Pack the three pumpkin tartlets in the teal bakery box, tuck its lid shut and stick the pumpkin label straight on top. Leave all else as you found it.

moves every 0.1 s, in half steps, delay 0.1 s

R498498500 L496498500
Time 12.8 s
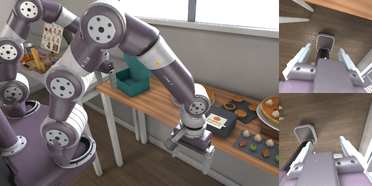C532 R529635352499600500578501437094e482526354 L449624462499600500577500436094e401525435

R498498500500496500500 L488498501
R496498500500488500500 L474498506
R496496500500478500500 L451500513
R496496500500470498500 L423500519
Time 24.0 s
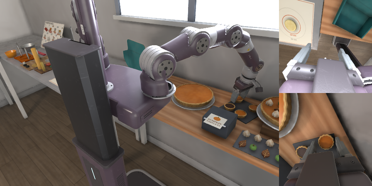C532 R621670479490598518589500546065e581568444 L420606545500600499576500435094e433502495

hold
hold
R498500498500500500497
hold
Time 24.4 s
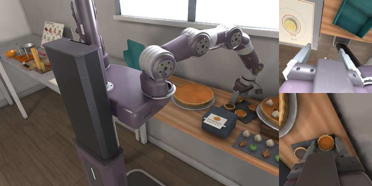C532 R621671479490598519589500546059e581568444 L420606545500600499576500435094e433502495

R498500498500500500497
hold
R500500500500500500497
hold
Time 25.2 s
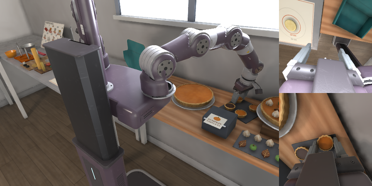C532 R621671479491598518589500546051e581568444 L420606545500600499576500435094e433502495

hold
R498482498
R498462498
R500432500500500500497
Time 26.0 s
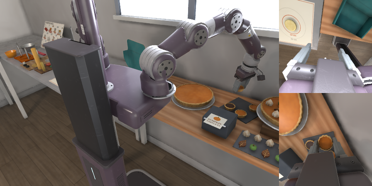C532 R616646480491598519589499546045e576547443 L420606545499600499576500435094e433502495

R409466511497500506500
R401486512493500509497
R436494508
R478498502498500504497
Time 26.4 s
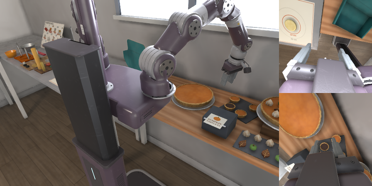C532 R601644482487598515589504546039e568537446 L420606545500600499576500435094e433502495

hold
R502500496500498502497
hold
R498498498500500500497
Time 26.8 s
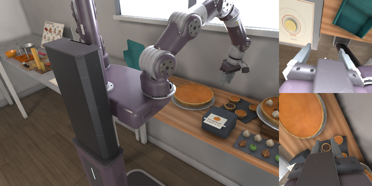C532 R601644481486598515588505547036e569537446 L420606545500600499576500434094e433502495

hold
R498498500500500500497
hold
R500498498500500500497
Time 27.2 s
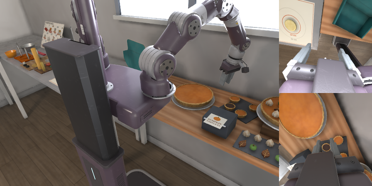C532 R601644481486598515588506546030e569537446 L420606545500600499576500435094e433502495

hold
R498498498500500500497
hold
R500498498500500500497
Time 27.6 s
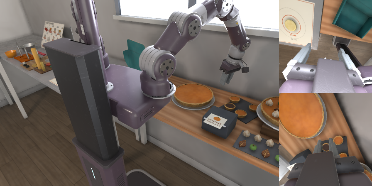C532 R601644481486598515588506546024e569537446 L420606545500600499576500435094e433502495

hold
R500500498500500500497
R498500498
R498498498500500500497
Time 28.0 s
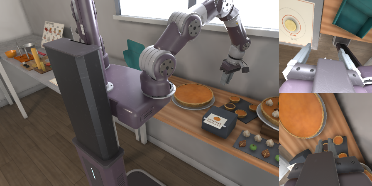C532 R601644481486598515588506546018e569537446 L420606545500600499576500435094e433502495

hold
R500498498500500500497
hold
R498498498502500500497
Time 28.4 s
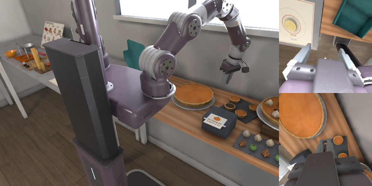C532 R601644481486598514588506546012e569537446 L420606545500600499576500435094e433502495

hold
R500498498500500500497
R500498498
R500500498500500500540
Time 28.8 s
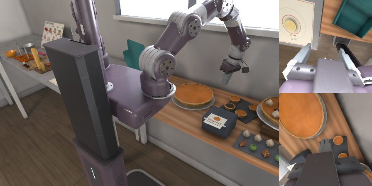C532 R601644481486598515588506546002e569537446 L420606545500600499576500435094e433502495

R506508497500502498540
R518518496502504498540
R533534493504506498527
R549550491504508496500
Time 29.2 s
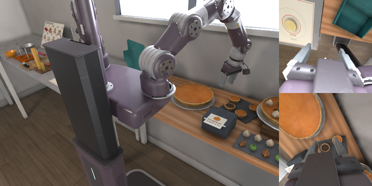C532 R606650481488598517590504543068e572541446 L420606545500600499576500435094e433502495

R555558491504510496500
R553556491504510496500
R540540494504508496500
R524524496502506496500
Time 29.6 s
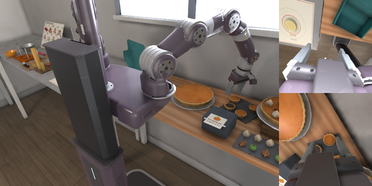C532 R616660480491598519592501538068e578554444 L420606545500600499576500435094e433502495

R510510497
hold
hold
hold
R500510498
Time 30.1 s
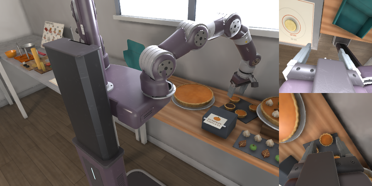C532 R617661479492598519593500537068e578556444 L420606545500600499576500435094e433502495

R502522498
R504534498
R502538498500500500497
R500534498
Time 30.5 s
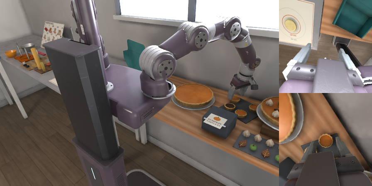C532 R618667479492598519593501537068e580562445 L420606545500600499576500435094e433502495

R500526498502500498497
R500514498
hold
R498504498500500500497
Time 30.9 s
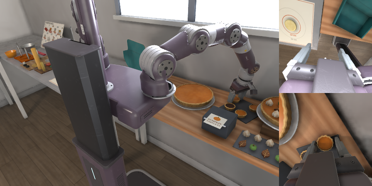C532 R618671479492598520593500537062e580565445 L420606545500600499576500435094e433502495

hold
R498504498500500500497
hold
R498504498500500500497
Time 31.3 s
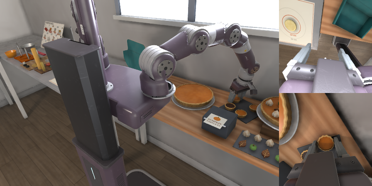C532 R618671479492598519593500537056e580565445 L420606545500600499576500435094e433502495

hold
R498504498502500498497
hold
R498504498500500500500
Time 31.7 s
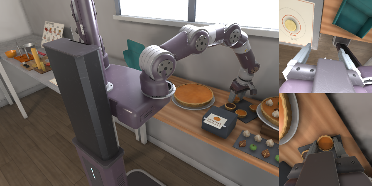C532 R618671479492598520593500537051e580565445 L420606545500600499576500435094e433502495

hold
R500504500
hold
hold
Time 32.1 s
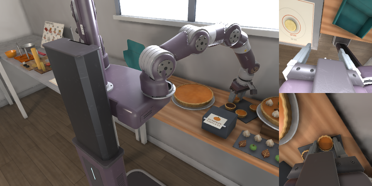C532 R618671479492598519593501537051e580565445 L420606545500600499576500435094e433502495

hold
R500488498
R500466498
R500434500
R496408498500500500497
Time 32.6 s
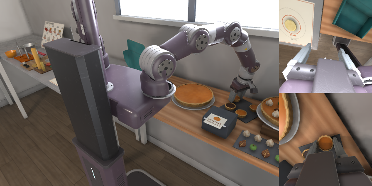C532 R618667479492598519593500537050e579559444 L420606545499600499576500434094e433502495

R484398500500500500496
R468406503500500500509
R438434508498498502497
R411464513497498506500
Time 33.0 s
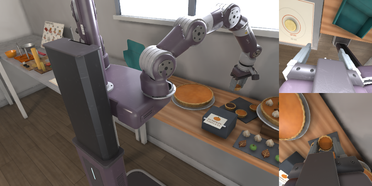C532 R611646480493598519593500537048e572541444 L420606545500600499576500435094e433502495

R397484514493498511500
R391494512489498513500
R389498513489498513500
R389498513489498511500
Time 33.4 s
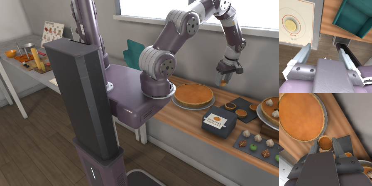C532 R591644482486598513592508537046e563533449 L420606545499600499576500435094e433502495

R389498513489498509500
R391498512490498505500
R391498512
R391498514498498500500
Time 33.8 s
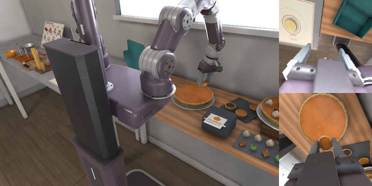C532 R568644485482598506592514538046e551528455 L420606545499600499576500435094e433502495

R393498514498496498500
R393498514498498496500
R393500514498498496500
R393498514498498496500
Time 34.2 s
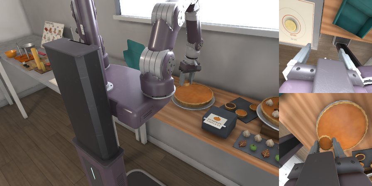C532 R545644488486599504591512539046e537524460 L420606545499600499576500435094e433502495

R393498514498498496500
R393498514500498498500
R395498520500498498500
R398498526500498496500
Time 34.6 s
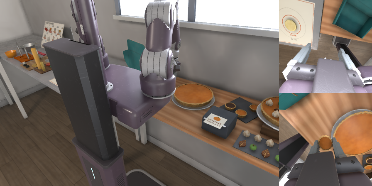C532 R522644491489599502591509540046e521523464 L420606545500600499576500435094e433502495

R401498538500496496500
R404498549502496498500
R411496561502498498500
R418496568502498498500
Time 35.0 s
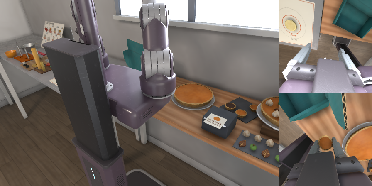C532 R499644502494600501591505542046e506525469 L420606545500600499576500435094e433502495

R427498577
R434498583504498500500
R436498586508498501500
R436498588512496503500
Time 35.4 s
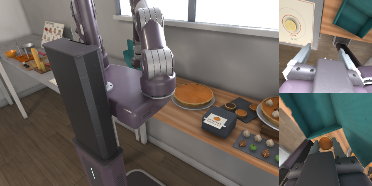C532 R486645518495600503590503543046e497533475 L420606545500600499576500435094e433502495

R436496590516496504500
R434496591518498504500
R434496591516498504500
R438500586515498505500
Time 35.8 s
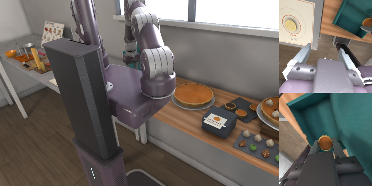C532 R471645537493599513589501545046e490544480 L420606545500600499576500435094e433502495

R447514573511498505500
R457530558
R477536532
R491534511
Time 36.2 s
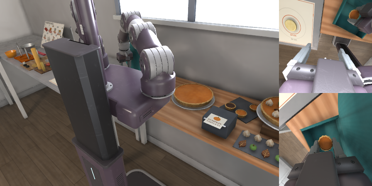C532 R461649552491598517589501546046e486560484 L420606545500600499576500435094e433502495

R498520502
hold
R500498498502500500500
hold
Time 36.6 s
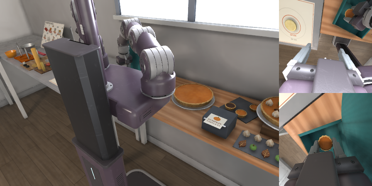C532 R460653553490598518589500546046e486563485 L420606545500600499576500435094e433502495

R500500496
R499508492
R499522488
R498546484
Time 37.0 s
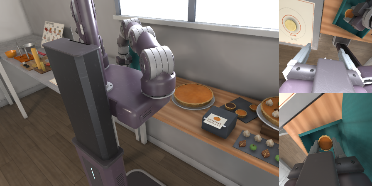C532 R460656552490598518589500546046e486563485 L420606545500600499576500435094e433502495

R496564482
R497562488
R499552494
R500536496
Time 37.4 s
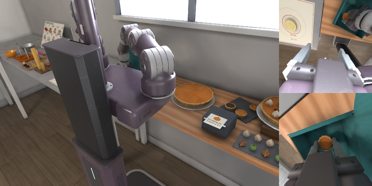C532 R460668550490598518589500546046e485573485 L420606545500600499576500435094e433502495

R500524498502500500520
hold
hold
R502500496
